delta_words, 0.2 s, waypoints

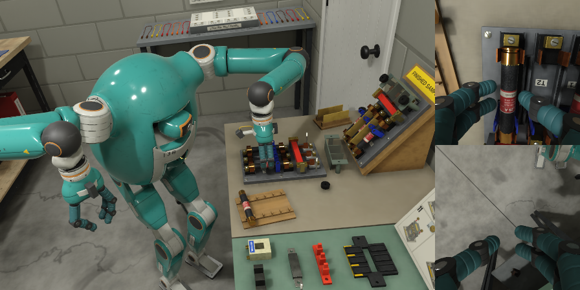R -345 600 565, 0 100 0, 63 0 78, 17, tips 0 -17 145, 12 16 146, -12 16 147. L 76 719 874, 3 100 -7, -2 7 100, 25, tips 0 21 145, 12 -21 147, -12 -20 147. Base. Camera 772, -6 59 81, 99 11 0

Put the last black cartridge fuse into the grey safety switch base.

R right 0 close 1t500501500i500499500m500499500 L left 9 up 37 near 22 ccw 12 open 6t500503501i500497500m500497500 B500500500
